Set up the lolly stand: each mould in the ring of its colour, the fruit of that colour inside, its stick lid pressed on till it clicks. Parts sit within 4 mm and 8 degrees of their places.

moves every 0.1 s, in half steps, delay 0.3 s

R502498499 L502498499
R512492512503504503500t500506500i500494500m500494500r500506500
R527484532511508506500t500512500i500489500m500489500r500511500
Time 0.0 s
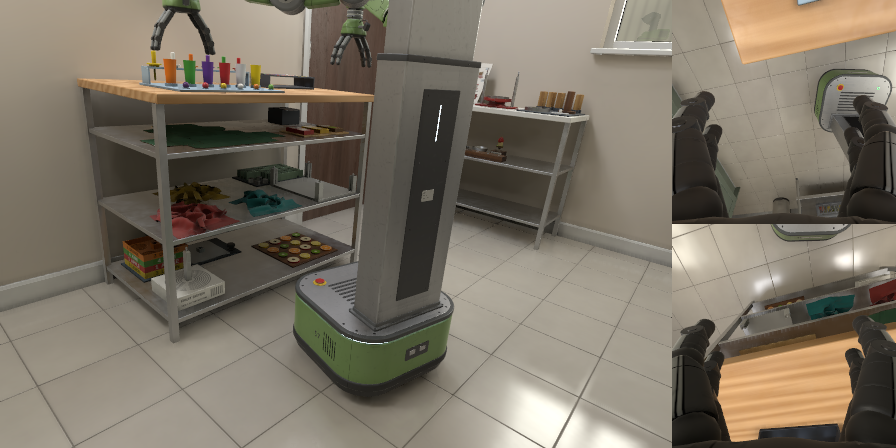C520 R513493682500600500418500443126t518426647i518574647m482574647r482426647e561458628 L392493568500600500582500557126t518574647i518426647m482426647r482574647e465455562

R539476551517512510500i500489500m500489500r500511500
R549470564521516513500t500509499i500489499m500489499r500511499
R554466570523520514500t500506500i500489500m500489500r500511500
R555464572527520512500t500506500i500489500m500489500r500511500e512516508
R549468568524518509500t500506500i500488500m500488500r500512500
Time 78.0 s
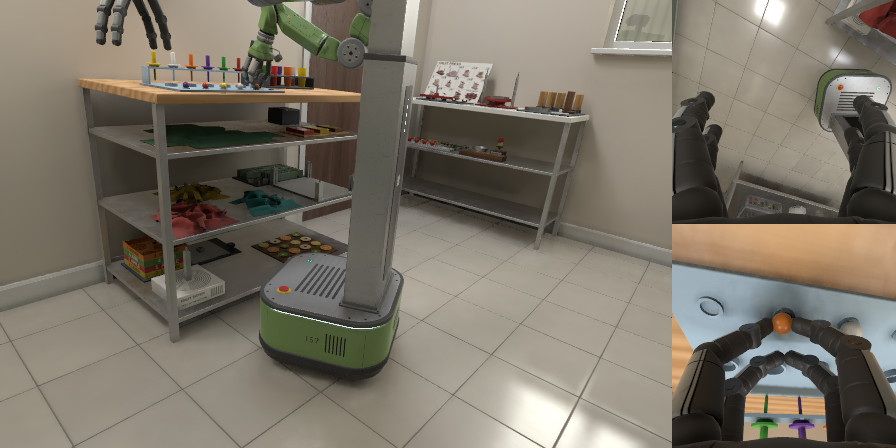C520 R424516660471594517449500414014t518484646i518514646m482507644r482493644e513486637 L394493489500600500529500596126t518574647i518426647m482426647r482574647e455455529

R518472582
R518476597
R521478604
R521476604
R521476604
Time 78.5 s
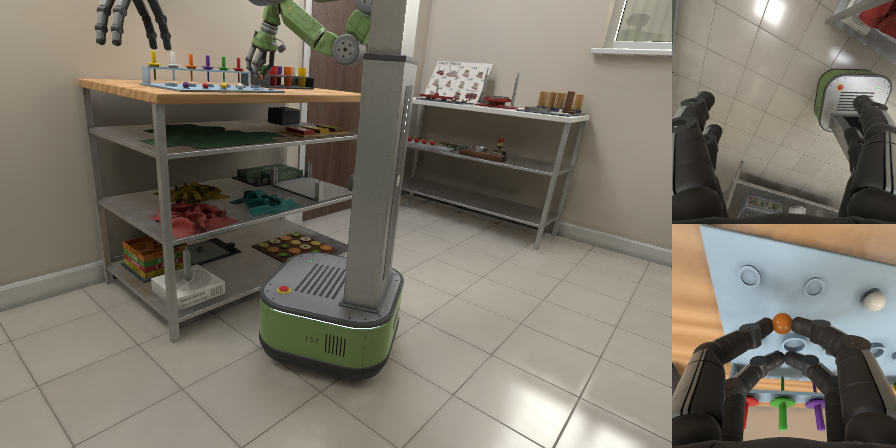C520 R426507674470594517449499414014t518484646i518514646m482507644r482493644e507483638 L394493489500600500529500596126t518574647i518426647m482426647r482574647e455455529

R520476602
R520476602
R520476602
R520476602
R520476602
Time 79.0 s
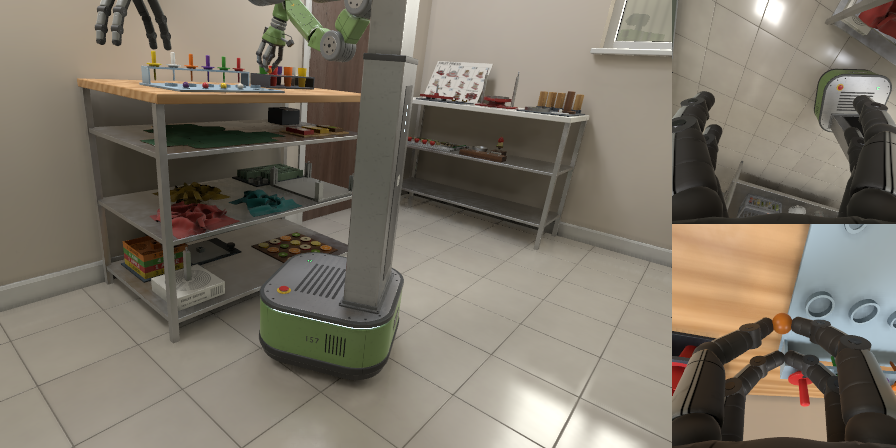C520 R431501702470594517449499414014t518484646i518514646m482507644r482493644e497480648 L394493489500600500529500596126t518574647i518426647m482426647r482574647e455455529

R520476602
R520476602
R520476602
R519476601
R518478597
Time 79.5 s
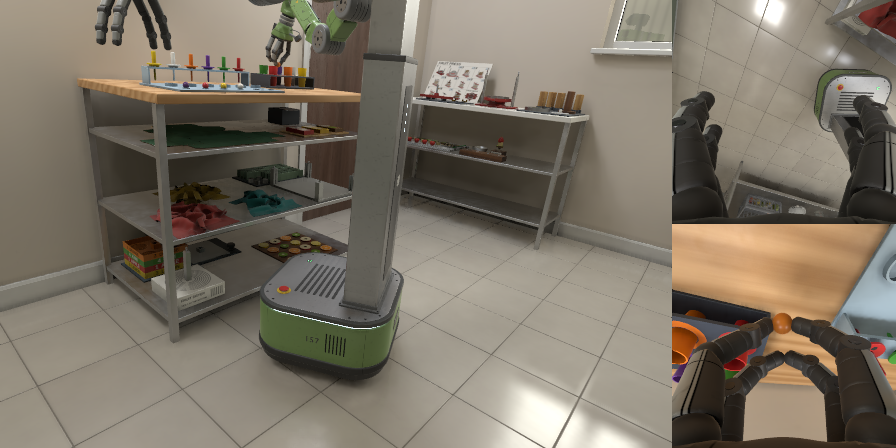C520 R435495728470594517449499414014t518484646i518514646m482507644r482493644e491475662 L394493489500600500529500596126t518574647i518426647m482426647r482574647e455455529

R518482592
R517496584
R513512571
R508526544
R502530521
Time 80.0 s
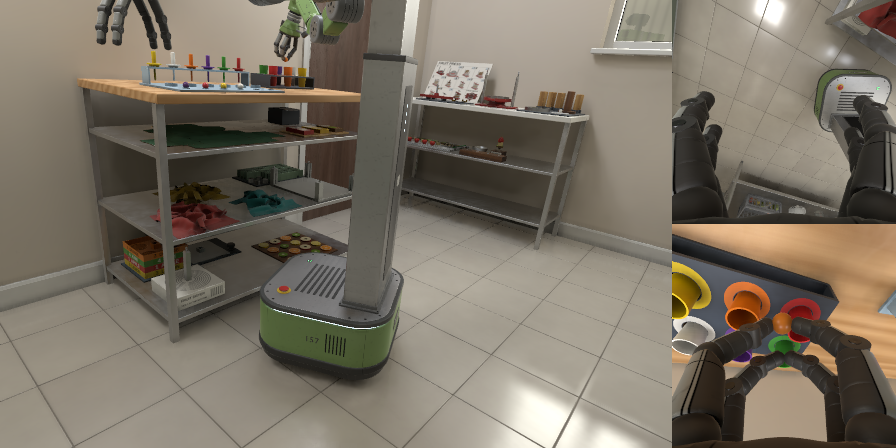C520 R441489757471594517449499414014t518484646i518514646m482507644r482493644e487464685 L395493489500600500529500596126t518574647i518426647m482426647r482574647e455455529

R502520504
hold
R500500496
hold
hold
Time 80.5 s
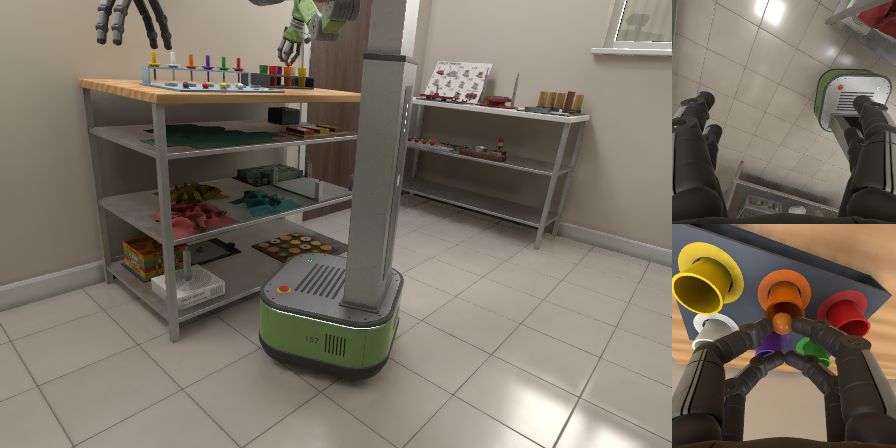C520 R442495766471594517449500414014t518484646i518514646m482507644r482493644e487464688 L395493489500600500529500596126t518574647i518426647m482426647r482574647e455455529

hold
R501498497
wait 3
R499498498t500503499i500496499m500499500r500501500
R497498497t500499500i500499500m500499500r500501500
Ri500501500m500501500r500499500
Rt500498500i500502500m500502500r500498500
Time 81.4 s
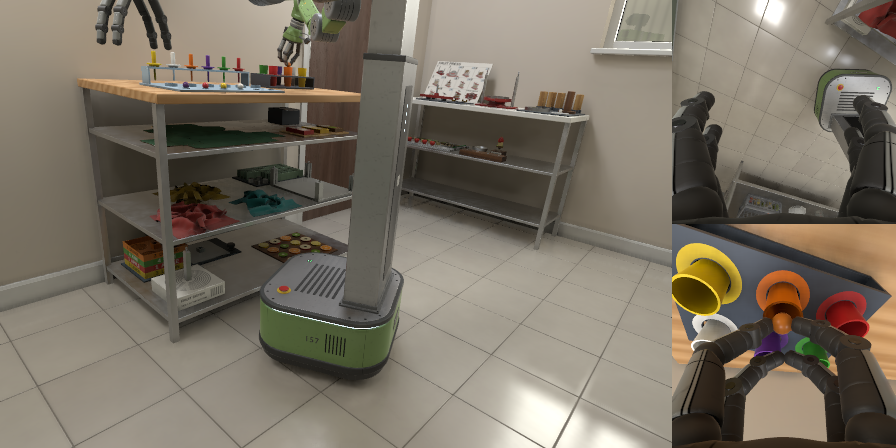C520 R442495765471594517449500414014t518484646i518514646m482507644r482493644e487464688 L395493489500600500529500596126t518574647i518426647m482426647r482574647e455455529

Rt500498500i500503500m500503500r500497500
R503494497t500497500i500503500m500504500r500496500
R498480486t500494500i500507500m500512501r500488501
R494468470t500496500m500512502r500488502
R487472445m500511502r500489502
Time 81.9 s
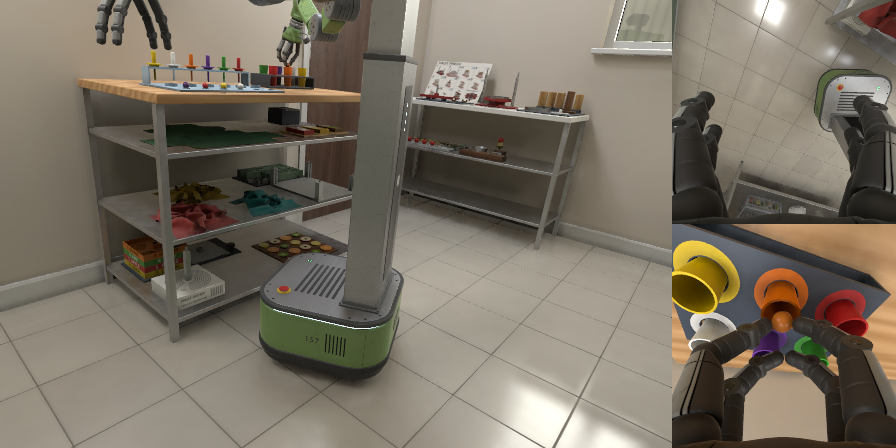C520 R441495765471594517449500414019t518482647i518516647m482509644r482491644e486464688 L395493489500600500529500596126t518574647i518426647m482426647r482574647e455455529

R482488418
R478502403
R475512395
R474516394m500501500r500499500
R474518394
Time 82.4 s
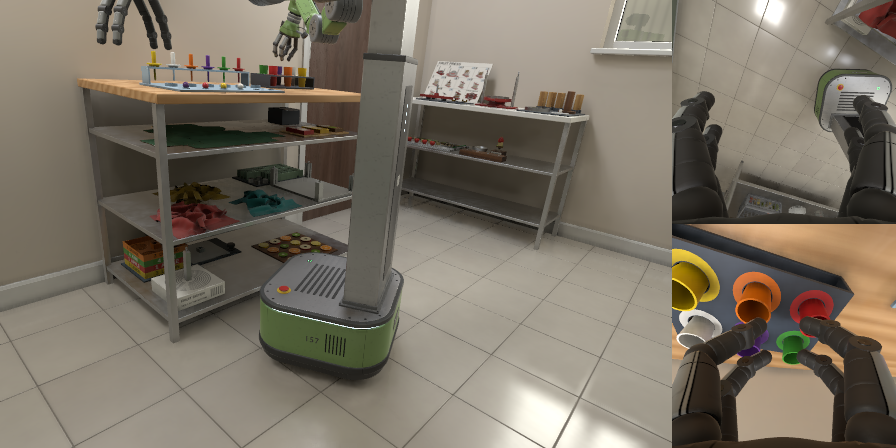C520 R438490754470594518449500414030t518477647i518523647m482522646r482478646e486466681 L395493489500600500529500596126t518574647i518426647m482426647r482574647e455455529

R474518394
R475520391
R475520391
R474518394
R474518394
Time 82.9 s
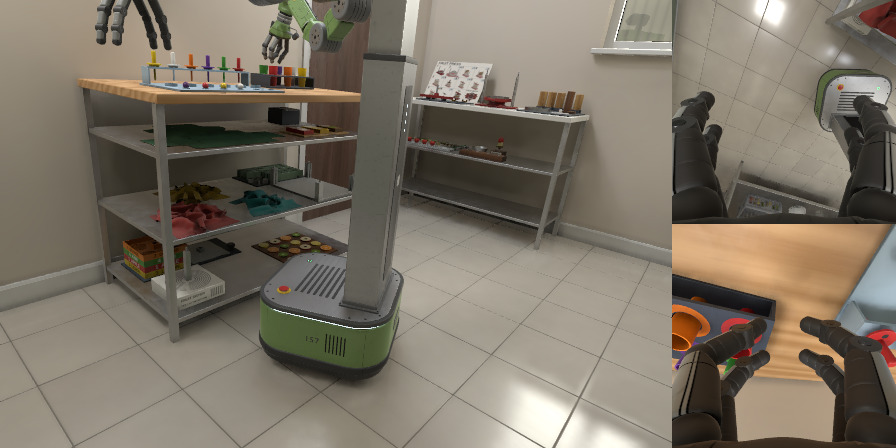C520 R431494726471594518449501414031t518477647i518523647m482523646r482477647e489475662 L395493489500600500529500596126t518574647i518426647m482426647r482574647e455455529

R475520395
R475520395
R475518395
R476518393
R477518395
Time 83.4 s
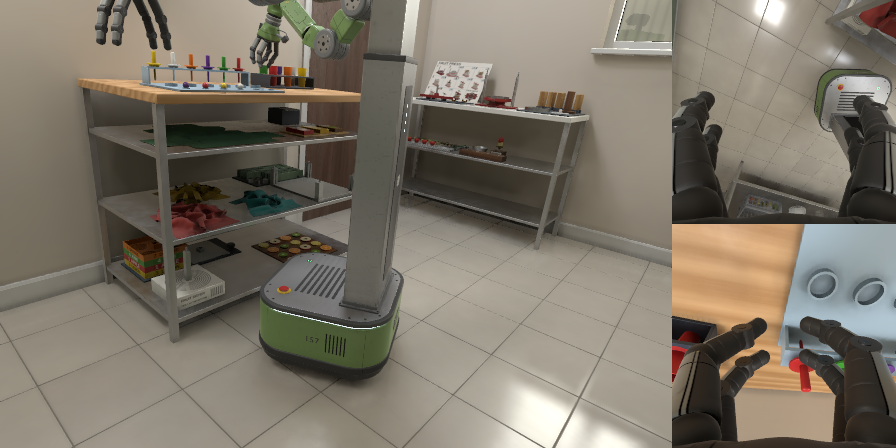C520 R424499697471594518449501414031t518477647i518523647m482523646r482477647e495481646 L394493489500600500529500596126t518574647i518426647m482426647r482574647e455455529

R475518395
R475518395
R475518400
R478518407
R483522431
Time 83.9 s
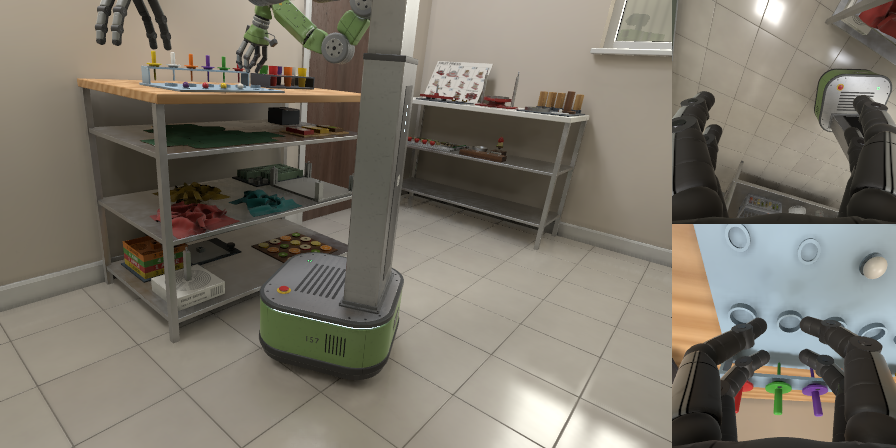C520 R417504669471594518448501414031t518477647i518523647m482523646r482477647e500483640 L395493489500600500529500596126t518574647i518426647m482426647r482574647e455455529

R491526458
R497518484
hold
hold
hold
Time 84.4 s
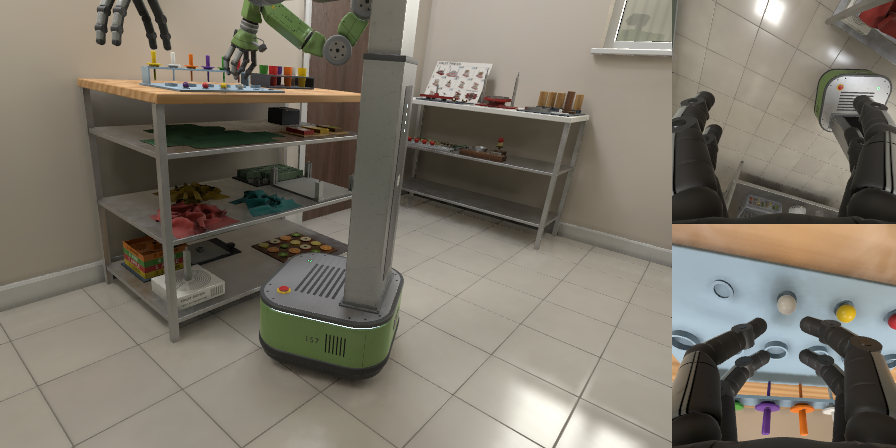C520 R412511647471594518449501414031t518477647i518523647m482523646r482477647e500485638 L394493489500600500529500596126t518574647i518426647m482426647r482574647e455455529

hold
hold
hold
R502500504
hold
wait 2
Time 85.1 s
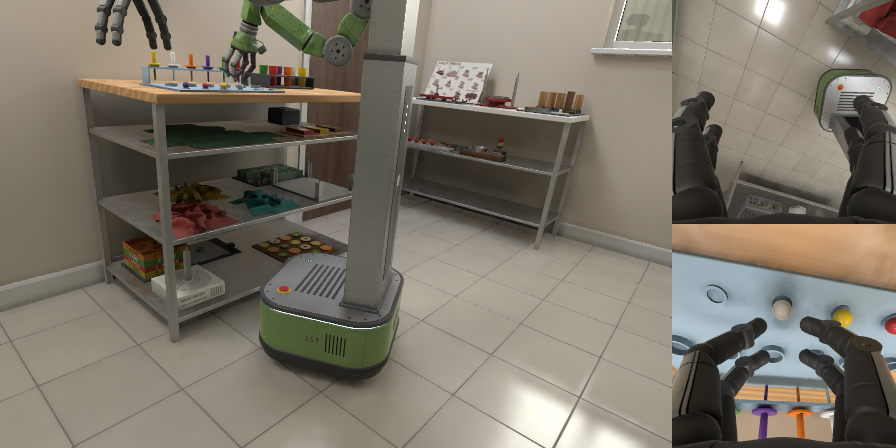C520 R412511647471594518449500414031t518477647i518523647m482523646r482477647e500485638 L394493489500600500529500596126t518574647i518426647m482426647r482574647e455455529

R504510500t500505500i500495500m500495500r500505500
R504522500
R504524498t500505500i500495500r500505500
R503520501t500505500i500494500m500495500r500505500
R503510501t500505500i500495500m500495500r500505500
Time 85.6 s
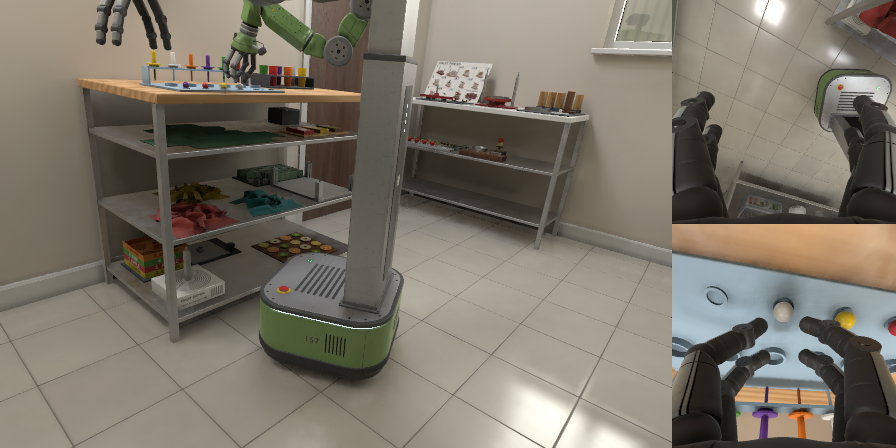C520 R412513647471594517449500414024t518480647i518520647m482520647r482480647e501486638 L394493489500600500529500596126t518574647i518426647m482426647r482574647e455455529

Rt500505500i500495500m500495500r500505500
Rt500499500i500499500m500495500r500505500
Rm500495500r500505500
Rt500503499i500496498m500499499r500502499
Rt500508498i500491497m500495498r500505498
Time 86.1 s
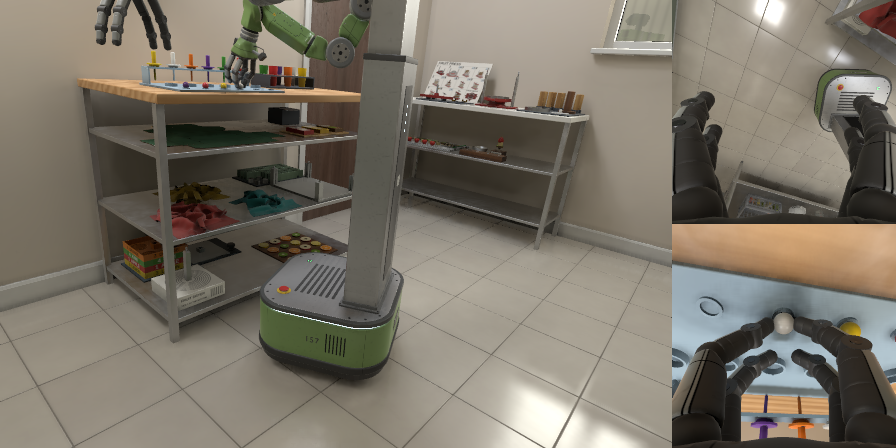C520 R412516647471594517449500414016t518485647i518516647m482514647r482486647e502487638 L394493489500600500529500596126t518574647i518426647m482426647r482574647e455455529

Rt500509497i500489496m500494497r500506497
hold
R501498502
R502482504t500506498
R505464511
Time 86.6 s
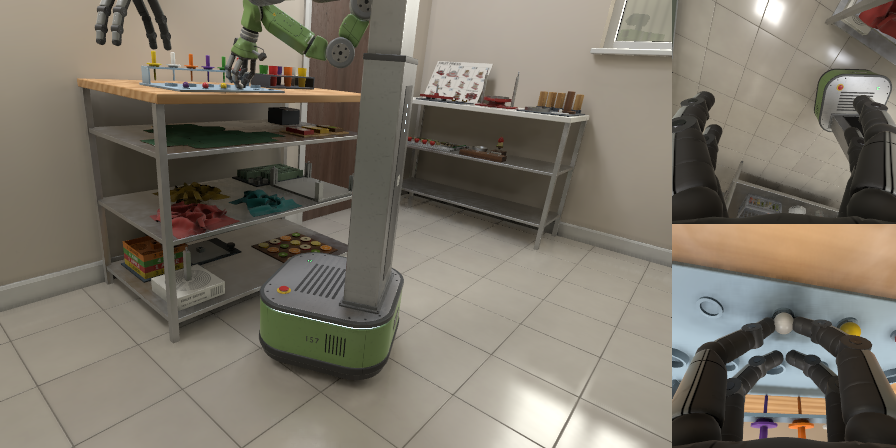C520 R412516647471594517449500414014t518486647i518515647m482508644r482492645e502487638 L394493489500600500529500596126t518574647i518426647m482426647r482574647e455455529

R511460537500504500500
R517466565500506500500
R521472589500506500500
R524476603500508500500
R527480608500510500500
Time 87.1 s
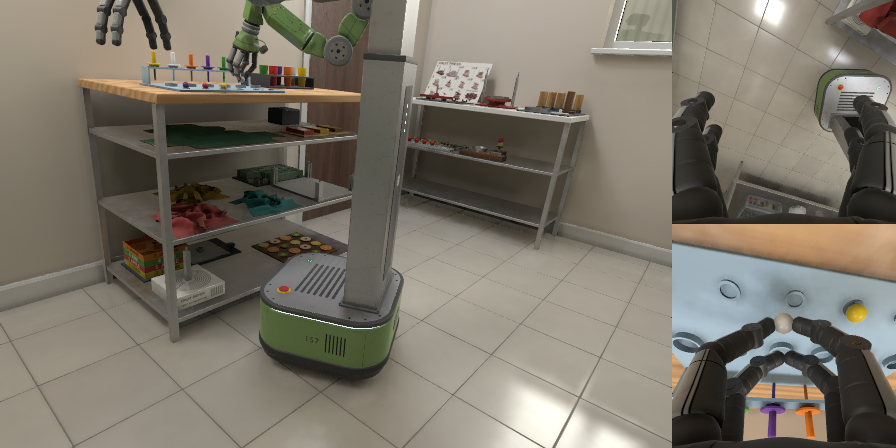C520 R413509652471594518447500415013t518485647i518515647m482507644r482493644e501485638 L394493488500600500529500596126t518574647i518426647m482426647r482574647e455455529

R527480608502510499500
R526480606502508499500
R524478607502508499500
R524480607502508499500
R525478609502510499500
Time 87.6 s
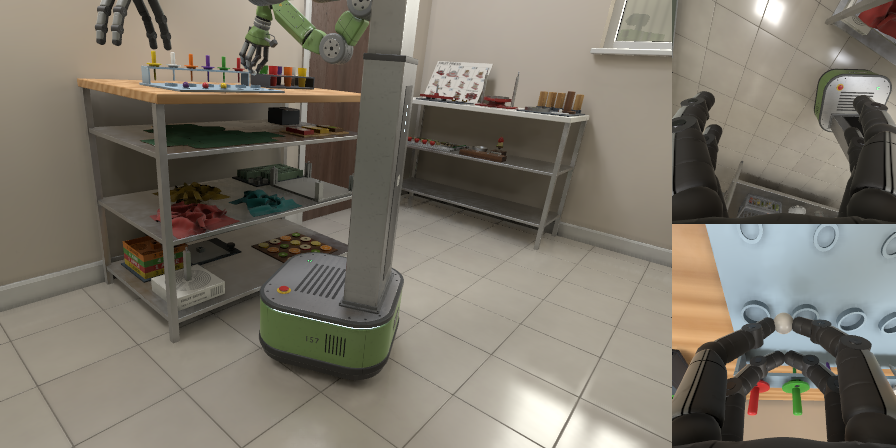C520 R420503683472594519441499419013t518485647i518515647m482507644r482493644e497483642 L394493489500600500529500596126t518574647i518426647m482426647r482574647e455455529

R527480608502510499500
R527478608503508501500
R526478606503508501500
R526478606502510499500
R525478605500510500500
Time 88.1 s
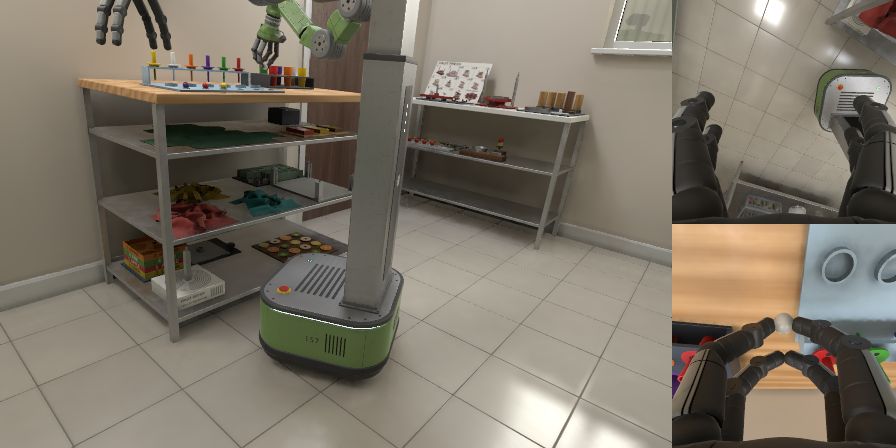C520 R426498709474594521436499424013t518485647i518515647m482507644r482493644e491480651 L394493489500600500529500596126t518574647i518426647m482426647r482574647e455455529

R524480607500508500500
R524482607502508499500
R526486606502510499500
R526488606503508501500
R526490606503508501500
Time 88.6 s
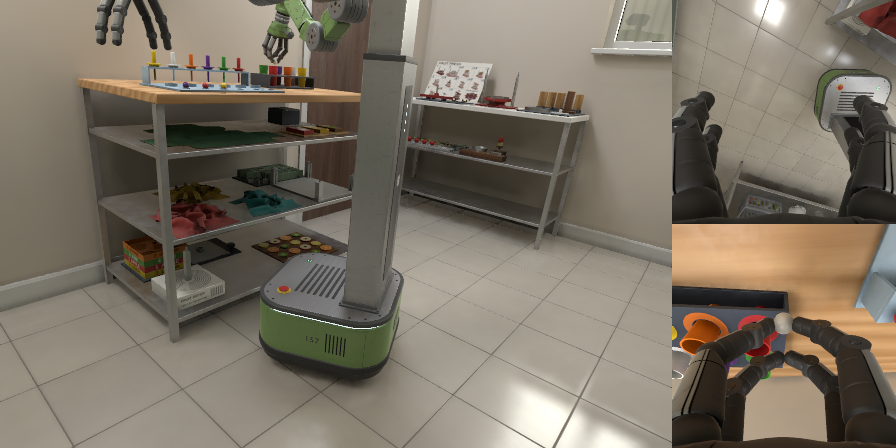C520 R433493741476594523429499429013t518485647i518515647m482507644r482493644e484472671 L394493489500600500529500596126t518574647i518426647m482426647r482574647e455455529

R524490607503510501500
R524490607502510499500
R524490607502508499500
R525492605503508501500
R522502597503508501500
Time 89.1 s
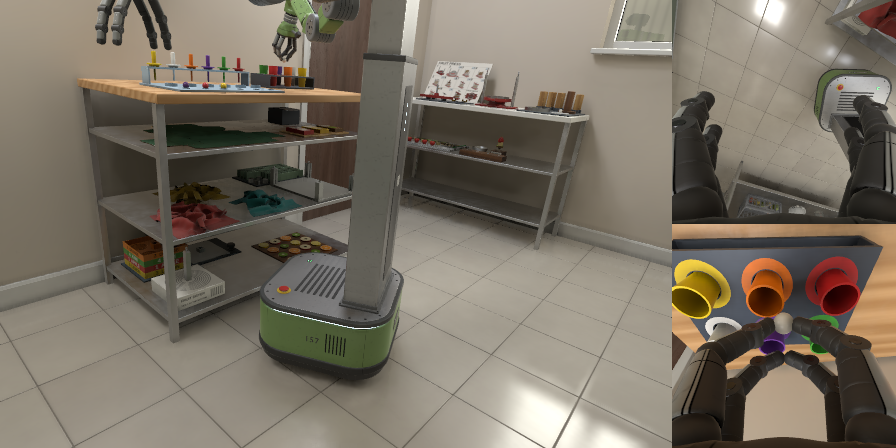C520 R439490770478594525424499435013t518485647i518515647m482507644r482493644e482462691 L395493489500600500529500596126t518574647i518426647m482426647r482574647e455455529

R518512582503508501500
R511522552
R506528524
R500520504
hold
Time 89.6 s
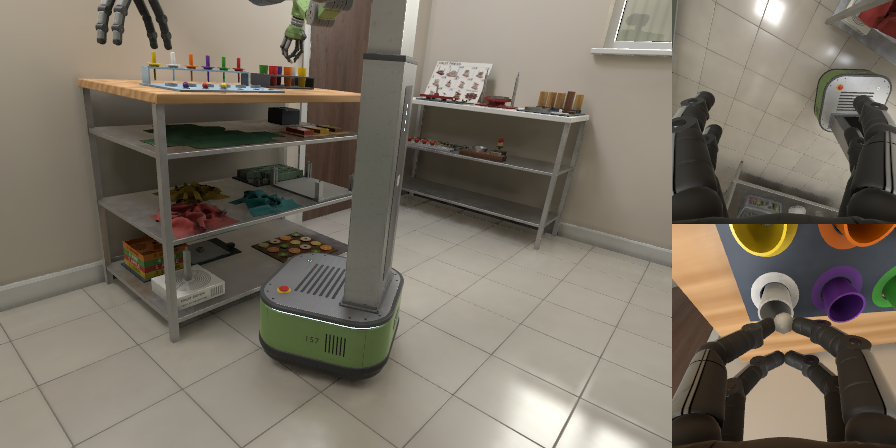C520 R444491793479594526420499440013t518485647i518515647m482507644r482493644e482450705 L395493489500600500529500596126t518574647i518426647m482426647r482574647e455455529

R498498496
hold
hold
hold
hold
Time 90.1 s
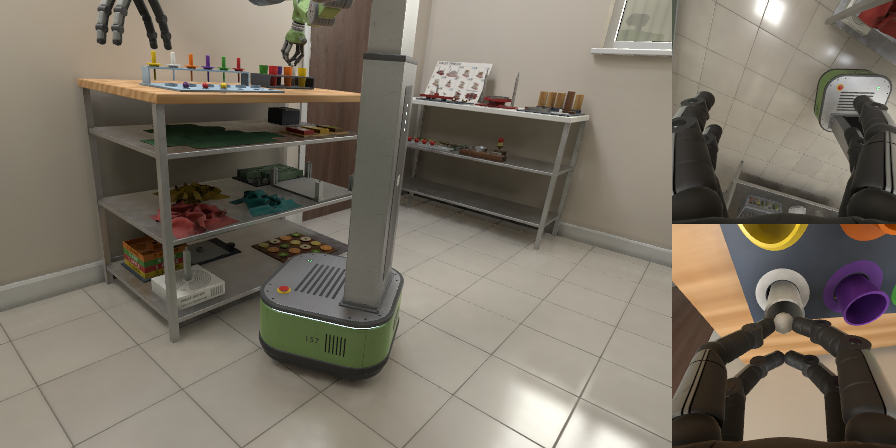C520 R444495795479594527420500440013t518485647i518515647m482507644r482493644e483449706 L395493489500600500529500596126t518574647i518426647m482426647r482574647e455455529

R500496496
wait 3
R504498494t500504499i500495499m500499500r500501500
Rt500501500i500499500m500499500r500501500
Rt500499500i500501500m500501500r500499500
Rt500498500i500501500m500502500r500498500
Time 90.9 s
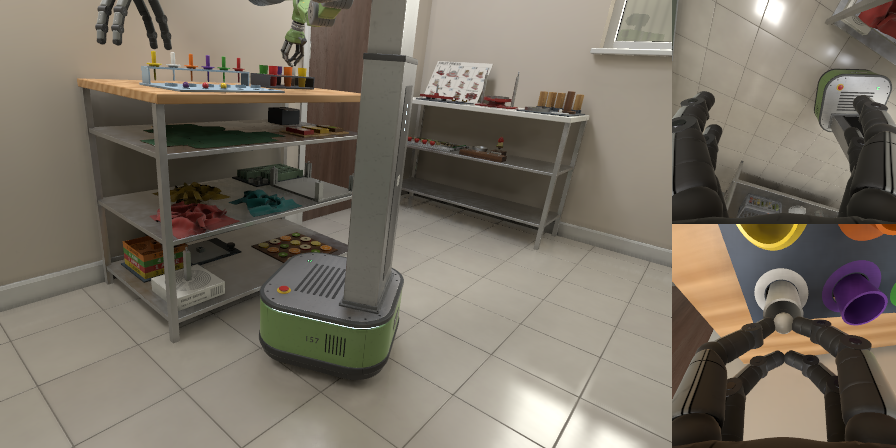C520 R444495795479594527420500440013t518485647i518515647m482507644r482493644e483449706 L395493489500600500529500596126t518574647i518426647m482426647r482574647e455455529

Rt500497500i500502500m500503500r500497500
R502494495t500497499i500503499m500504500r500496500
R497482484t500493499i500508499m500511501r500488501
R492470466i500506500m500512502r500488502
R485472439500496500500t500496500m500511502r500489502
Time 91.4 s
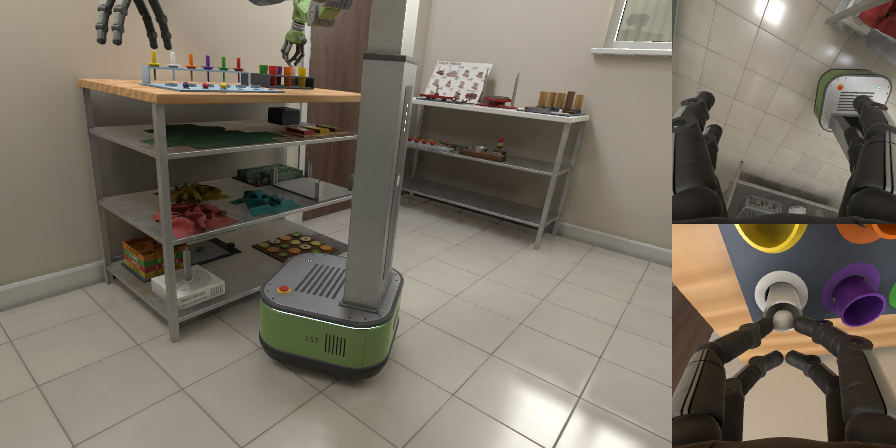C520 R444495794479594527420500440019t518482647i518518647m482510644r482490644e483450705 L395493489500600500529500596126t518574647i518426647m482426647r482574647e455455529

R479484415500494500500
R473496401500492500500
R472504394500492500500
R471510393497492499500m500501500r500499500
R472510394497492499500
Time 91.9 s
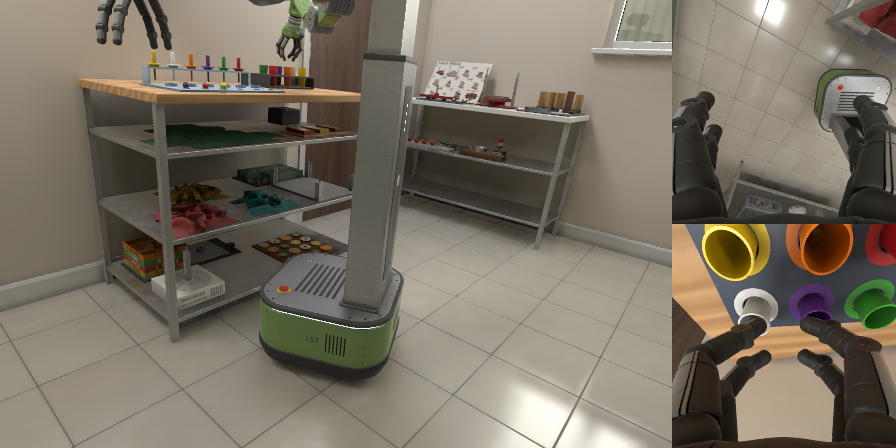C520 R441490780478594527422500438031t518476646i518523647m482522646r482478646e482457698 L395493489500600500529500596126t518574647i518426647m482426647r482574647e455455529

R470508395498492501500
R470508395498492501500
R472510394497492499500
R472510394497492499500
R472512394500492500500
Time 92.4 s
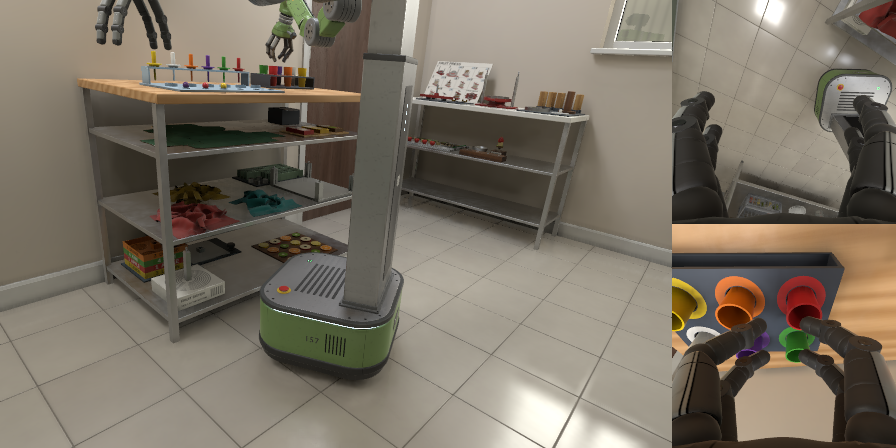C520 R432492749476594526427500432031t518476646i518523647m482523646r482477647e483471676 L395493489500600500529500596126t518574647i518426647m482426647r482574647e455455529

R472514394500492500500
R473516396497492499500
R471514397497492499500
R471514397498492501500
R474514398498492501500
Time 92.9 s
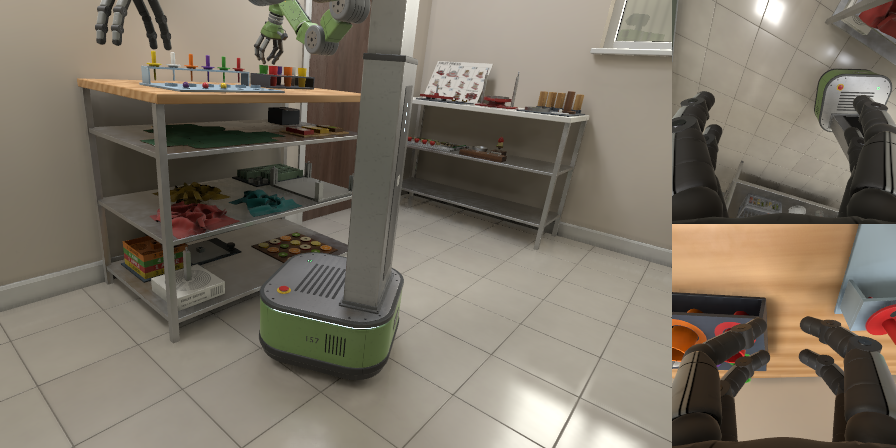C520 R425495724475594525431501428031t518476646i518523647m482523646r482477647e485477662 L395493489500600500529500596126t518574647i518426647m482426647r482574647e455455529

R474514398498492501500
R472514399498492501500
R474514398498492501500
R474514398498492501500
R472512399498492501500
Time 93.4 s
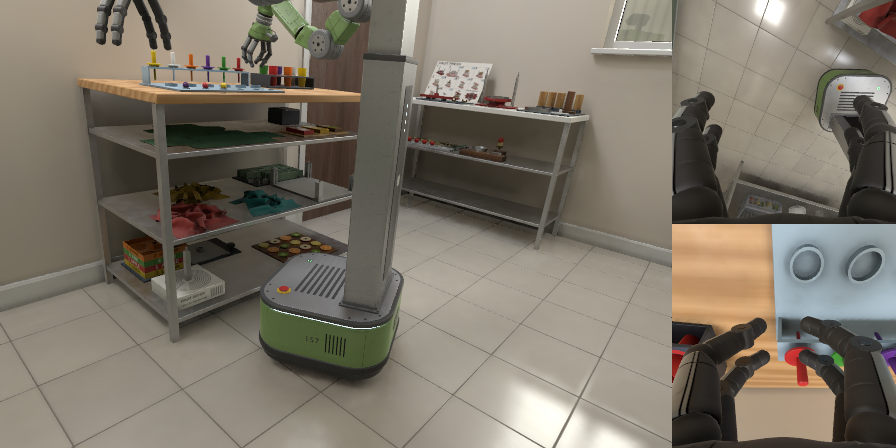C520 R417499696474594522436501423031t518476646i518523647m482523646r482477647e489481649 L394493489500600500529500596126t518574647i518426647m482426647r482574647e455455529

R472514399498492501500
R475514400498492501500
R475514400498492501500
R472512399498492501500
R472512399498492501500
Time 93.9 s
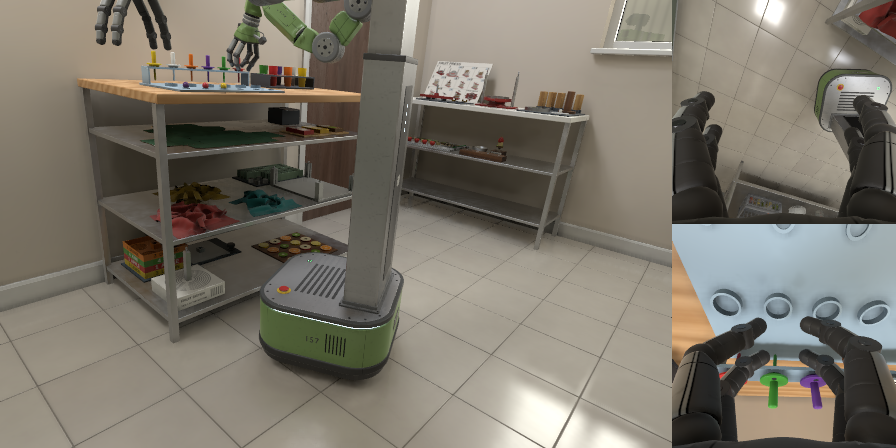C520 R409503666472594520442500418031t518476646i518523647m482523646r482477647e492483641 L394493489500600500529500596126t518574647i518426647m482426647r482574647e455455529

R474512404498492501500
R477516412498494501500
R483522435498496501500
R491524463498496501500
R498516486
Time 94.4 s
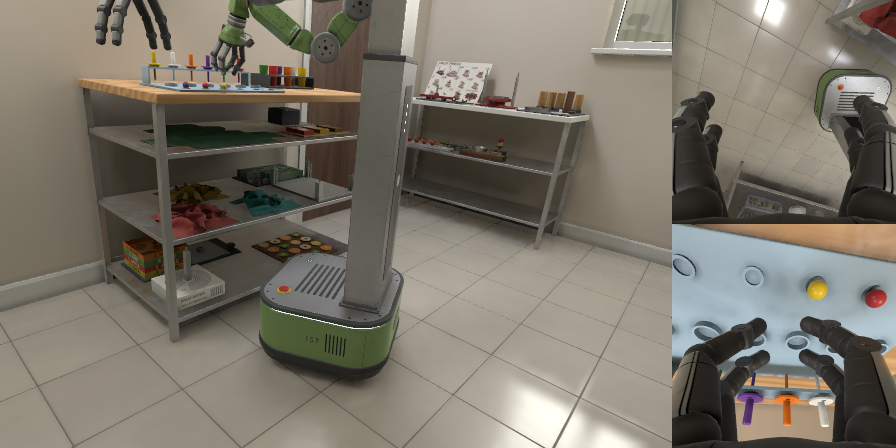C520 R402507639471594519447501415031t518476646i518523647m482523646r482477647e488484636 L394493489500600500529500596126t518574647i518426647m482426647r482574647e455455529

hold
hold
hold
hold
hold
